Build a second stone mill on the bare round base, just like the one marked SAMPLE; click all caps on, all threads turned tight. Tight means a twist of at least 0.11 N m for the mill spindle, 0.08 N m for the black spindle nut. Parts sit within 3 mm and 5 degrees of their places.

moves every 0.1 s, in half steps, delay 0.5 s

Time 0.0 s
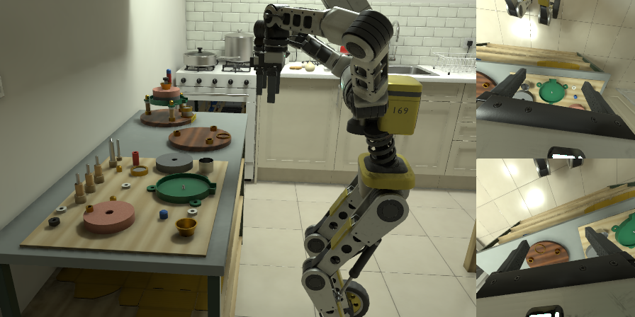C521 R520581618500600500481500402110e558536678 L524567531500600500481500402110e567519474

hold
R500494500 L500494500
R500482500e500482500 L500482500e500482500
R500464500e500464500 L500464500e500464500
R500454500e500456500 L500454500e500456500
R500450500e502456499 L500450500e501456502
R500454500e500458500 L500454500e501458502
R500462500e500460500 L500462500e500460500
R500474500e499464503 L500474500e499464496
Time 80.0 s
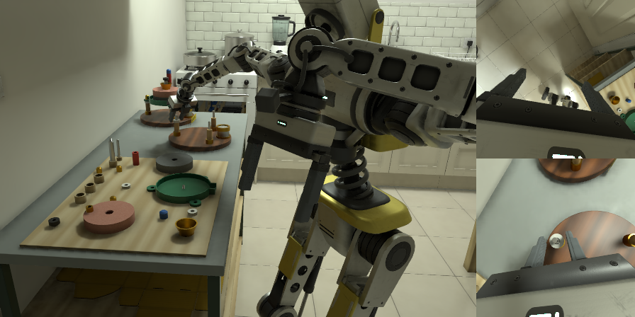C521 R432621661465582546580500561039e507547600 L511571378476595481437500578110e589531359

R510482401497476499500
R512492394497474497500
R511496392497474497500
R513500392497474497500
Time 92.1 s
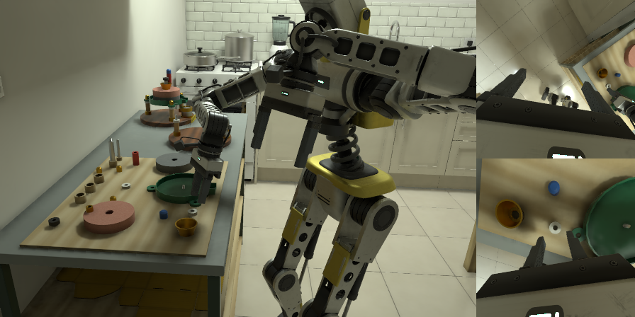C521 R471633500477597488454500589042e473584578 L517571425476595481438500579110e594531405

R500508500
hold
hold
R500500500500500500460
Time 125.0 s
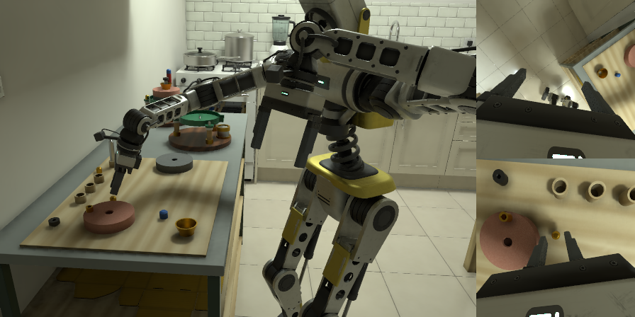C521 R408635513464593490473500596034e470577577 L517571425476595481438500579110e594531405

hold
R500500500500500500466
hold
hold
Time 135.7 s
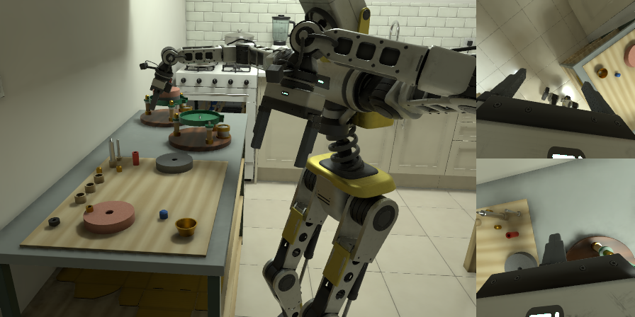C521 R413603628464593499500501600000e505550643 L517571425476595481438500579110e594531405

R500502500
hold
hold
R500502500
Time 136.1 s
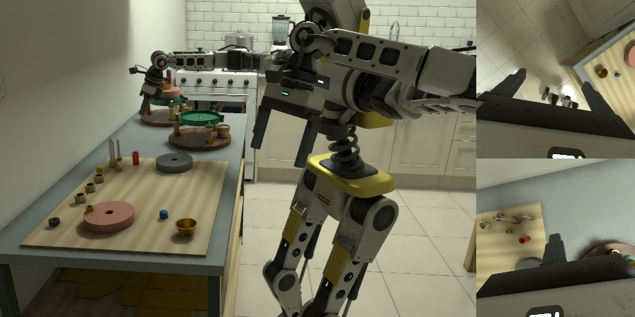C521 R407606618463593499499501600000e497555638 L517571425476595481438500579110e594531405

R500510500e500508500 L500510500e500510500
R500526500e500524500 L500526500e500528500
R500540500e500538500 L500542500e500542500
R500548500e500544500 L500548500e500546500
R500550500e500544500 L500548500e500544500
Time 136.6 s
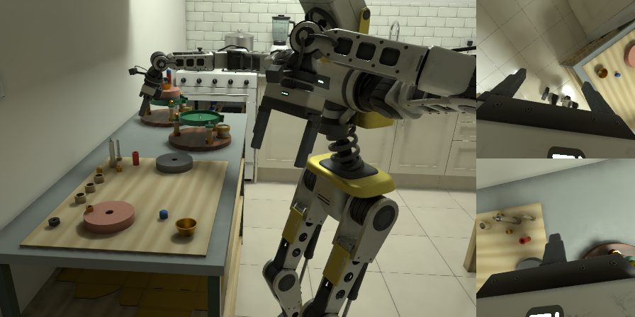C521 R407607618463593499499501600000e497555637 L517571425476595481438500579110e594531405

R500542500e500542500 L500542500e500542500
R500528500e500536500 L500528500e500534500
hold
hold
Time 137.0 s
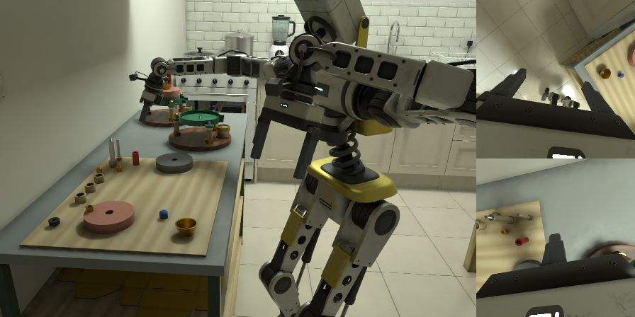C521 R407613618463593499499501600000e497560637 L517578425476595481438500579110e594537405

hold
hold
hold
R497482497
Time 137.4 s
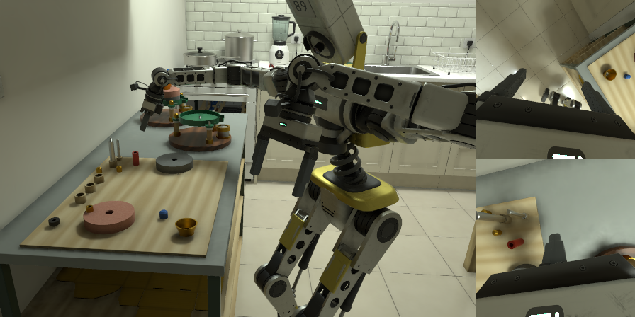C521 R407621618463593499499501600000e497569637 L517586425476595481438500579110e594546405

R492466490500502500534
R479460478499506503500
R462464463500510504500
R444472445501514508500
R433480428502518510500
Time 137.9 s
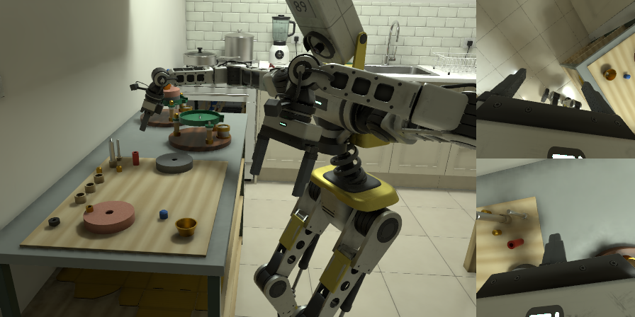C521 R407621618463593499499501600000e497569637 L517585425476595481438500579110e594546405

R433484417502522510500
R439484412503524512500
R451482410503524512500
R462480405503524512500
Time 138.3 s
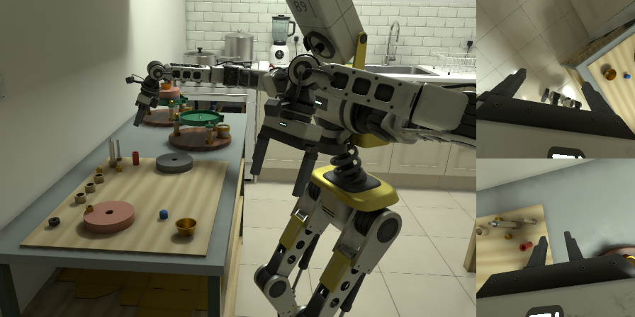C521 R402613613461592500503501600034e492570634 L517585425476595481438500579110e594546405

R478482406505524513500
R489484412504522511500
R498490430504518509500
R504502449502512506500
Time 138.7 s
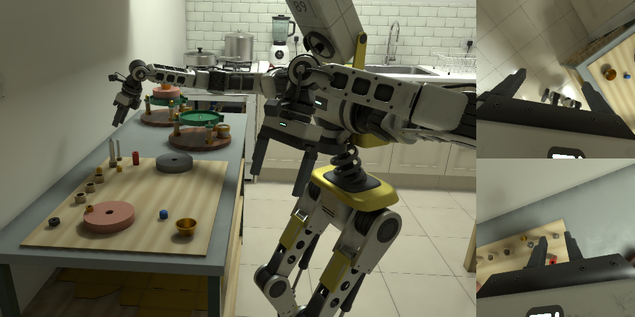C521 R388609596455589508519501598034e478574618 L517585425476595481438500579110e594546405

R505534464501508504500
R504564473501508504500
R501586480
R501594487501502502500
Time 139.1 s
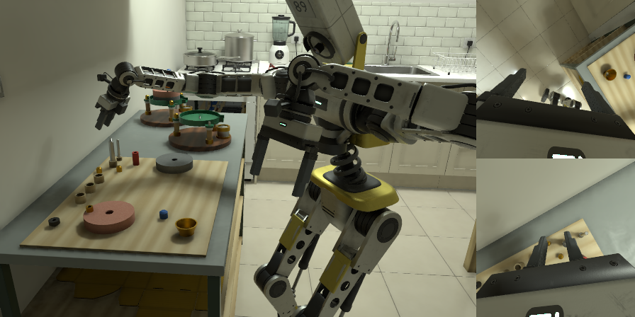C521 R382605574450584520537500593034e469573599 L517585425476595481438500579110e594546405

R502582495
R501562497
R500538500
R500522500
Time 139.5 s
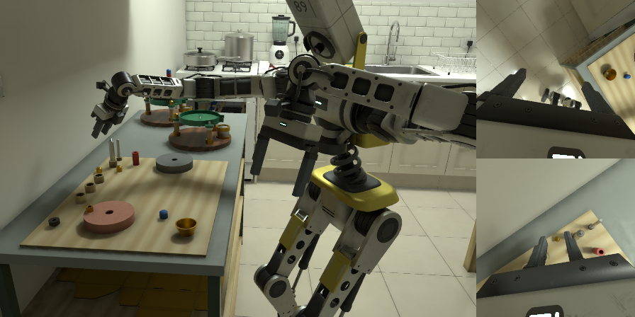C521 R383612567449582524543500590034e468577596 L517585425476595481438500579110e594546405

hold
R500502500
hold
hold
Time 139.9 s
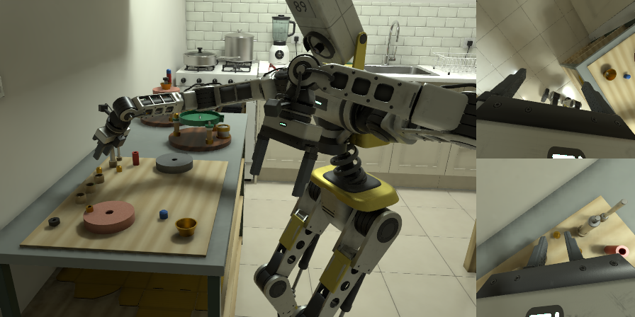C521 R383629565448582525544500590034e469584594 L517585425476595481438500579110e594546405

R488510507
R475522512500502500500
R478536509
R487540505
R494534502
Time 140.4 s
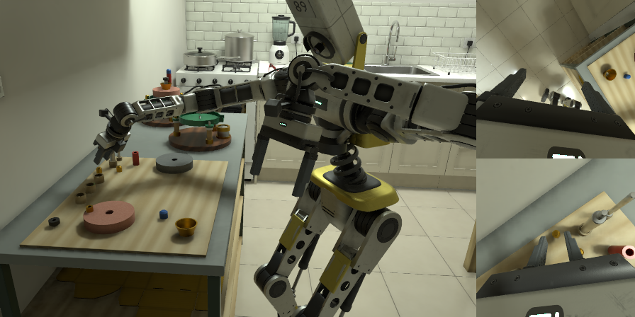C521 R383632565448582525544500590034e470585594 L517585425476595481438500579110e594546405

R498522501
R500510500
hold
hold
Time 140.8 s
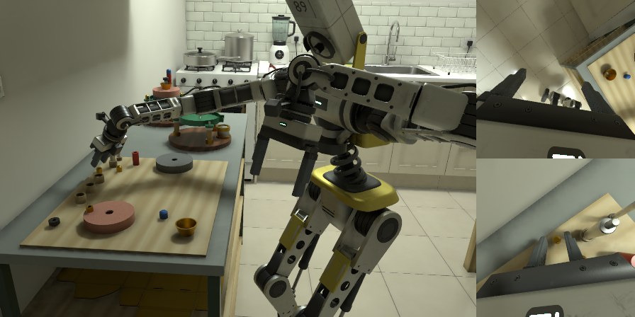C521 R379636567449582525545500589034e469586590 L517585425476595481438500579110e594546405

R500500500502500499466
hold
R500500500500500500500
hold
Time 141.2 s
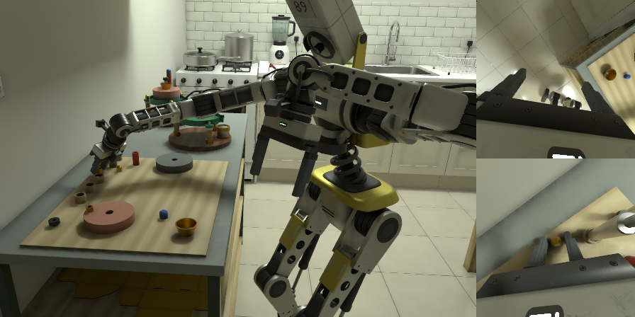C521 R378642567449582525545500589034e469588588 L517585425476595481438500579110e594546405

hold
hold
R500478500
R500454500
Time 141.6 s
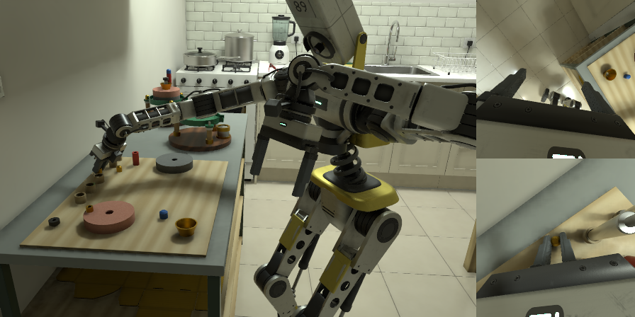C521 R378642567449582526545500589018e469587587 L517585425476595481438500579110e594546405

R501424504500498500500
R505404507500494500500
R508394514500488500500
R512400519499482498500
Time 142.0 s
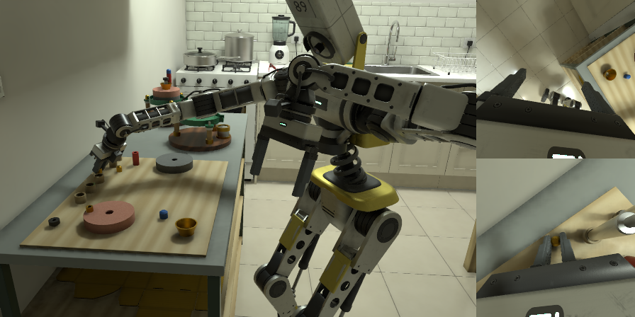C521 R378640567449582526545500589018e469587588 L517585425476595481438500579110e594546405

R520420529499472498500
R526444539500464500500
R531472552500454500500
R539492560499444498500
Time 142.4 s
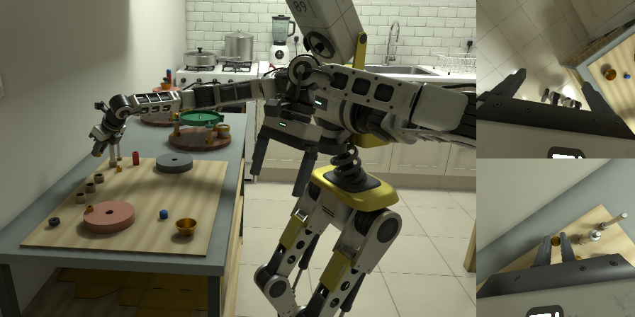C521 R379623568448582524542500591018e469582593 L517585425476595481438500579110e594546405

R549500564499438498500
R557500568500436500500
R561500568500434500500
R566502569499432498500
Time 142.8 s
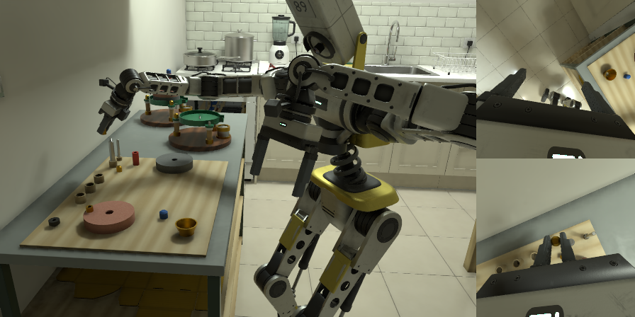C521 R385608577443582509515500599018e475576612 L517585425476595481438500579110e594546405

R570500569497432499500
R575500569497434499500
R579500570500434500500
R583502568500434500500e544478525
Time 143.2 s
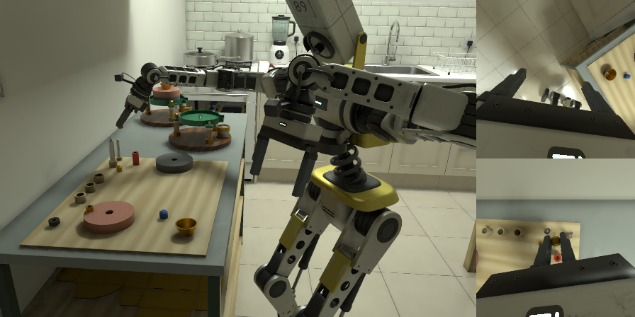C521 R395607590445582486474499596018e487573628 L517585425476595481438500579110e594546405

R587500569499434498500
R591500567499434498500
R594502568499434498500
R596502568499434498500
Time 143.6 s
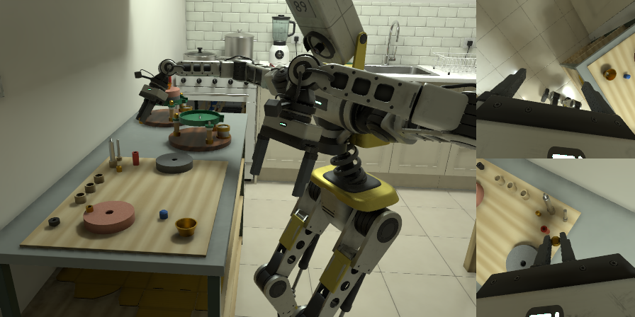C521 R413607606461582458426499567018e505563643 L517585425476595481438500579110e594546405

R597502567499436498500
R599502566500438500500
R599504564502442499500
R593506560501444497500e517496506
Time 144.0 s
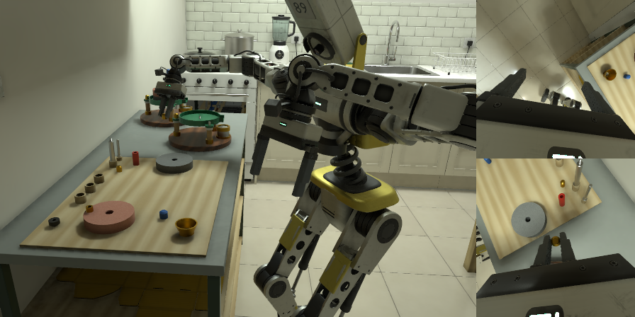C521 R430607619482582446405499530018e512561646 L517585425476595481438500579110e594546405

R574512550501454497500
R553516537501468497500
R532516522501482497500
R514514509499492498500
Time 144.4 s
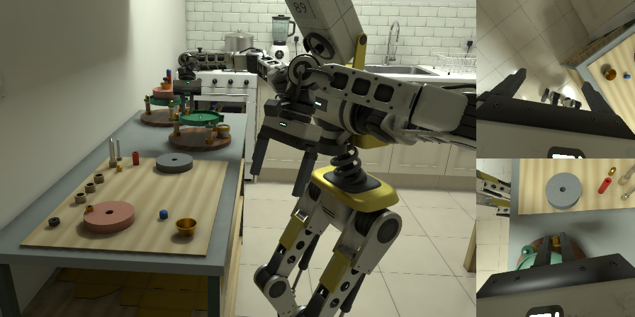C521 R452607633508582443401498483018e517558647 L517585425476595481438500579110e594546405

hold
hold
hold
R506502487
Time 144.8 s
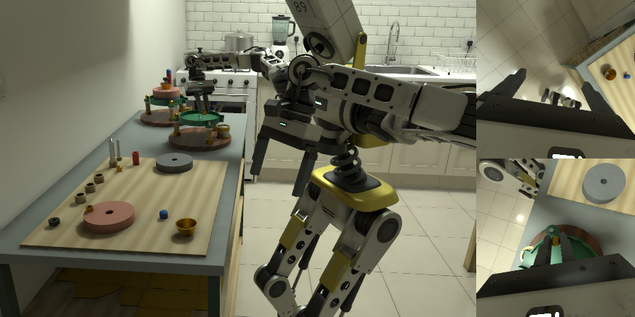C521 R467610642526582449411499454018e521556648 L517585425476595481438500579110e594546405

R513504473
R517508467501500502500
R516512470
R510516481500500500500
